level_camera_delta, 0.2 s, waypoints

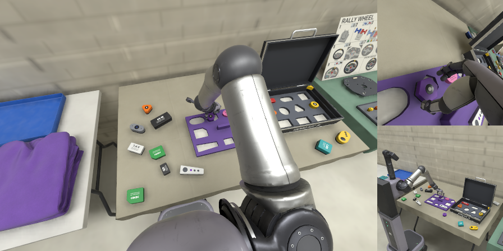R 118 609 463, 0 100 0, 73 0 68, 55, tips 13 6 104, 20 76 106, 5 73 105, -8 34 56. Base. Head -14 57. Camera 663, 0 84 54, 100 0 0

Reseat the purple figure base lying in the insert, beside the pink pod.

R500515500500502500499t500499500i500497500m500499500r500500500 B500500500
